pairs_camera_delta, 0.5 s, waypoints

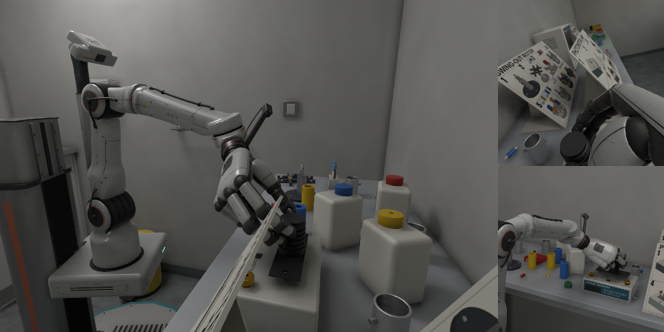R 71 107 485, 68 71 -18, -46 22 -86, 42, tips 20 33 177, 34 96 178, 9 96 177, -15 61 79, -31 59 72. Base. Camera 1224, 0 -97 -23

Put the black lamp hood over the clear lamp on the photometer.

position x=+1 y=+1 z=+3 grip=-15 thumb thumb_x=+3 thumb_y=+27 thumb_z=-7 index index_x=-2 index_y=-15 index_z=-4 middle middle_x=-1 middle_y=-11 middle_z=-4 ring ring_x=+0 ring_y=+1 ring_z=+0 little little_x=+1 little_y=-1 little_z=+1 | base forward=+0 left=+0 turn_left=+0.0
